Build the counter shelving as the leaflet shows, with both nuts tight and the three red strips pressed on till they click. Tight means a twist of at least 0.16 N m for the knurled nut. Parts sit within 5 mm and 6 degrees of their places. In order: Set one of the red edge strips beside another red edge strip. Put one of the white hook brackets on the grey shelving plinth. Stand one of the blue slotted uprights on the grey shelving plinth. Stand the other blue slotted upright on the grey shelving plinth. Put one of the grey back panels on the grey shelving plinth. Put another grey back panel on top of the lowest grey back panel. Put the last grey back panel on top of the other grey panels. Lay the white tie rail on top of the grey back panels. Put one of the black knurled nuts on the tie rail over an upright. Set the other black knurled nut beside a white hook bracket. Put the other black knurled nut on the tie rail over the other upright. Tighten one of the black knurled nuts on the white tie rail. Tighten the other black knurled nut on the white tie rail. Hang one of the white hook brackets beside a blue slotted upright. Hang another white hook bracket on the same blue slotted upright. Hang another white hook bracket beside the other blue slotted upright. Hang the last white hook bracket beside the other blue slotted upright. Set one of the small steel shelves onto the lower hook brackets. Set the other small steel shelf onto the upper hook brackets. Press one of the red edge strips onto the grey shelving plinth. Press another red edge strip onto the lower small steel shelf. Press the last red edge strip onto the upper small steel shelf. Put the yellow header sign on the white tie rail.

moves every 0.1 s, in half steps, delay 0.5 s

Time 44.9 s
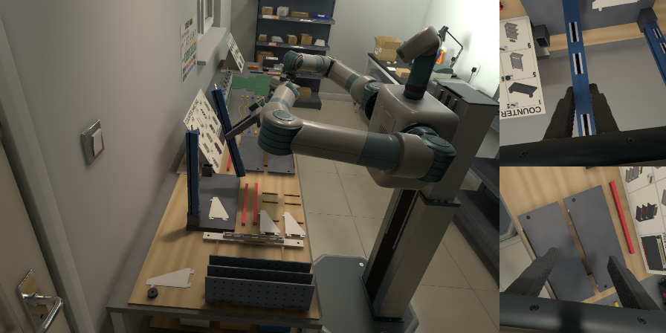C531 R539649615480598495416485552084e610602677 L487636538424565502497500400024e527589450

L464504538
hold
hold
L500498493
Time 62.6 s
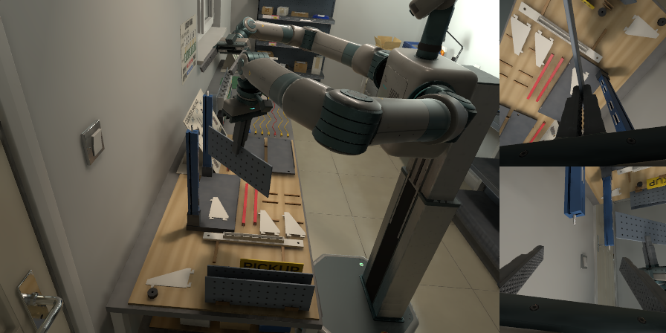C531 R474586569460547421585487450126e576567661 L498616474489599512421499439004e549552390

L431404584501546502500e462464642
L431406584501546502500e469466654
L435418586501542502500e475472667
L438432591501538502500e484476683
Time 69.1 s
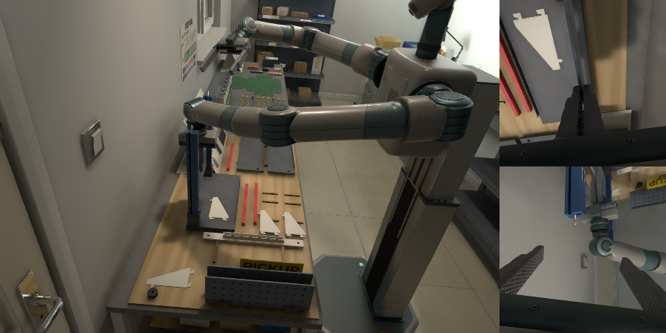C531 R474586570460546421585487450126e576567661 L464669523501598518400500504004e528586456

hold
L504488500
L504452500
L503416498
L502418496
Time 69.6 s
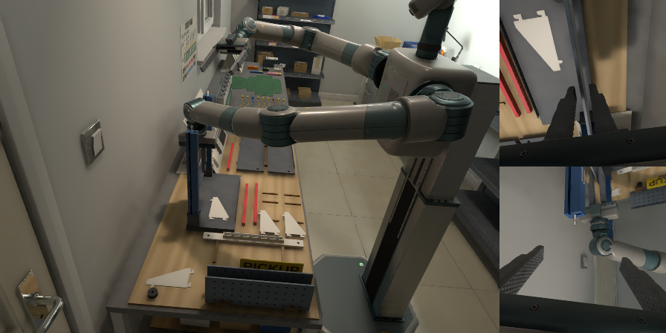C531 R474586569461546421585487450126e576567661 L464670523501598517400500504026e528587456

L502448496
hold
hold
hold
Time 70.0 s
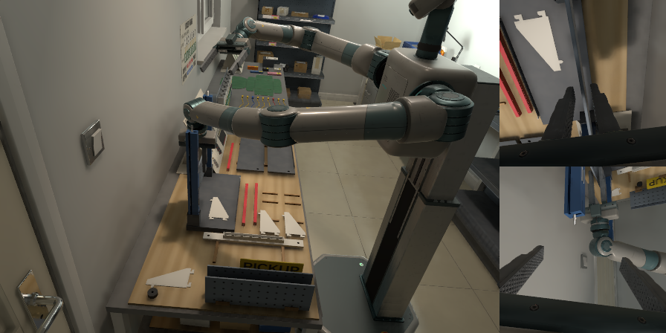C531 R474586569461546421585487450126e576567661 L464669523501598518400500504026e528586455

hold
hold
hold
hold
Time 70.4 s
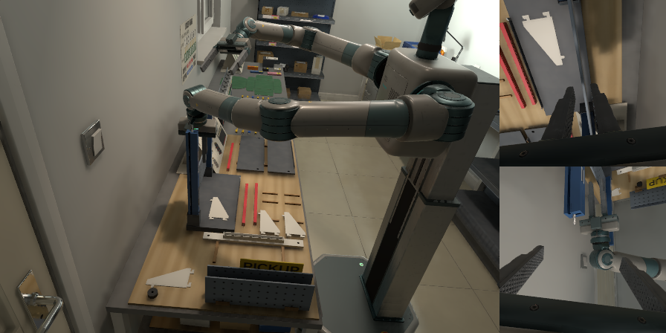C531 R474586569460546421585487450126e576567661 L464658523500598518400500504026e527581454

hold
L535468507500484500500e498474480
L567442511498468501500
L592428498498456501500
L597442472500452500500
L589468435500450500500
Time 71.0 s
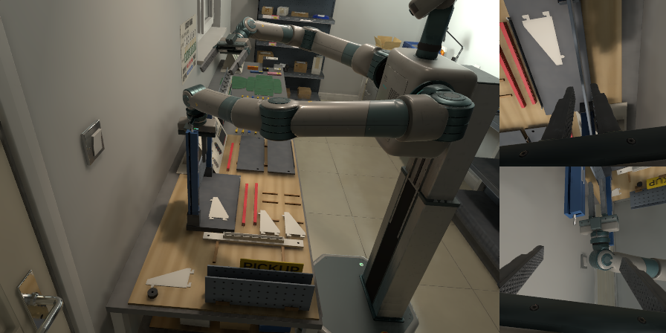C531 R474586569460546421585487450126e576567661 L464658523501598518400500504026e527581454

L578494404500452500500e521478380
L570514380499454498500e528486373
L566522369501454497500
L563526364501456497500
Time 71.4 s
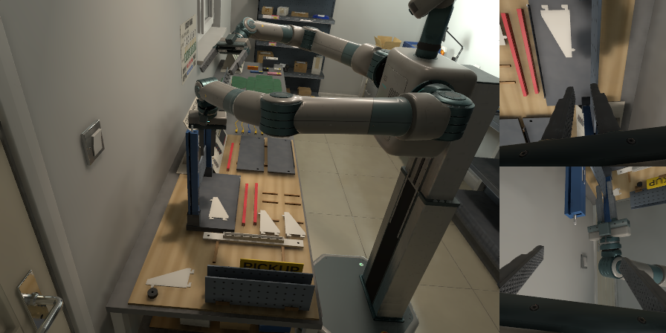C531 R474586570461546421585487450126e576567661 L471651524498599517400499491026e527574446

L564528363499456498500
L563528364499456498500
L564528366499456498500e559510385
L561526365500456500500e563506392
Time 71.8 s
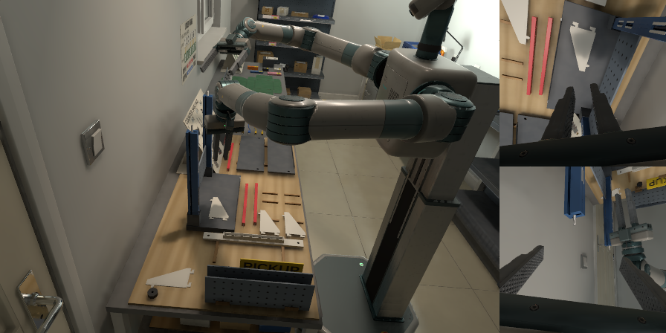C531 R474587569461546421585487450126e576567661 L484649512492598515407498465026e530569427

L561528365500456500500
L563528364499456498500
L564528366499456498500
L564526366497456499500
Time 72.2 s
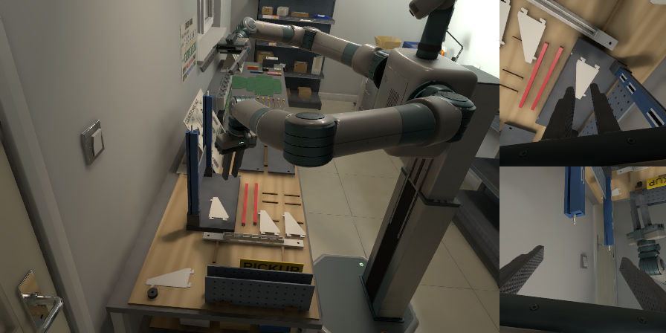C531 R474586569461546421585487450126e576567661 L495653488488598513420498440026e537570406

L562526367498456501500e589510411
L561528365498456501500
L559528366500456500500
L557530367499454498500
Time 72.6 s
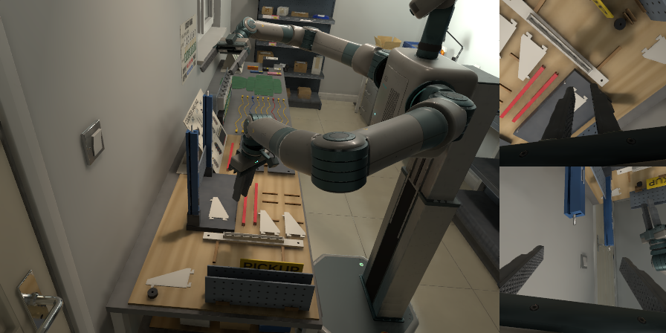C531 R474586569461546421585487450126e576567661 L504658469485598510435498424026e549571387

L551532371499452498500
L543534378498450501500
L536532389498452501500
L523522423498466501500
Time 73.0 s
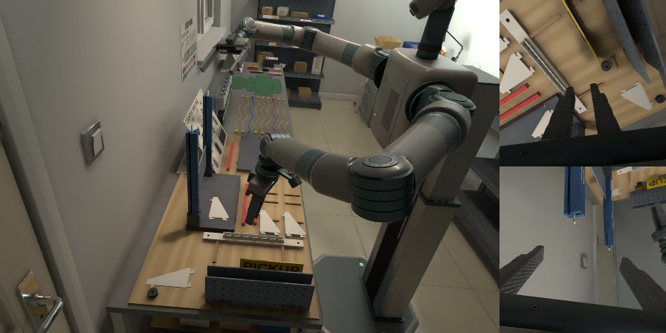C531 R474586569461546421585487450126e576567661 L515663444483598505459497409026e564573371

L514512457
hold
hold
hold
